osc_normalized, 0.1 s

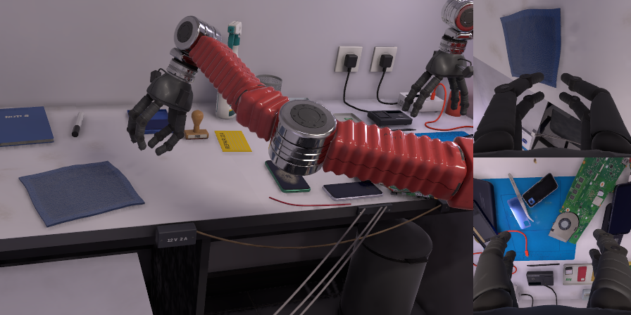R 532 48 907, 0 0 -100, 0 100 0, 126, tips 18 -74 147, 18 74 147, -18 74 147, -18 -74 147. L 493 778 866, -12 42 -90, 24 -87 -43, 26, tips 18 21 146, 18 -21 147, -18 -21 147, -18 21 147. Camera -517 962 1358, 84 -32 -45, -31 -95 10

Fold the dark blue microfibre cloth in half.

[0.000, 0.000, 0.000, 0.000, 0.000, 0.000, -1.00, 0.000, 0.000, 0.000, 0.000, 0.000, 0.000, 0.000, 0.000, 0.000, 0.000, 0.000, 0.000, 0.021, 0.050, -0.026, 0.000, 0.000, 0.000, 0.59, 0.000, 0.000, 0.000, 0.000, 0.000, 0.000, 0.000, 0.000, 0.000, 0.000, 0.000, 0.000]
